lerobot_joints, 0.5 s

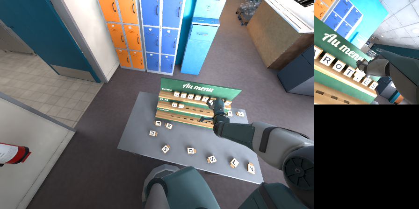R joints -49 26 128 -45 6, 425 455 251, 32 46 -83, 60 58 56, 0, tips 53 60 110, 20 42 64, 4 51 120. Torso joints 710. Base. Head 70 58. Camera -36 238 828, 18 50 -84, 94 -34 0
{"j1.pos": -49.4, "j2.pos": 26.4, "j3.pos": 127.7, "j4.pos": -45.2, "j5.pos": 5.6, "grip.pos": 0, "thumb_x.pos": 52.8, "thumb_y.pos": 60.4, "thumb_z.pos": 110.2, "index_x.pos": 20.1, "index_y.pos": 41.9, "index_z.pos": 63.8, "middle_x.pos": 4.3, "middle_y.pos": 51.4, "middle_z.pos": 119.8, "t1.pos": 710.2, "forward.pos": 0.0, "left.pos": 0.0, "turn_left.pos": 0.0, "pan.pos": 69.9, "tilt.pos": 57.6}

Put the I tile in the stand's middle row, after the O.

{"j1.pos": -49.3, "j2.pos": 26.6, "j3.pos": 127.5, "j4.pos": -45.2, "j5.pos": 5.6, "grip.pos": 0, "thumb_x.pos": 46.9, "thumb_y.pos": 64.7, "thumb_z.pos": 109.3, "index_x.pos": 20.1, "index_y.pos": 41.8, "index_z.pos": 63.8, "middle_x.pos": 4.7, "middle_y.pos": 49.0, "middle_z.pos": 118.7, "t1.pos": 710.3, "forward.pos": -132.2, "left.pos": 1.5, "turn_left.pos": -1.2, "pan.pos": 69.8, "tilt.pos": 57.6}
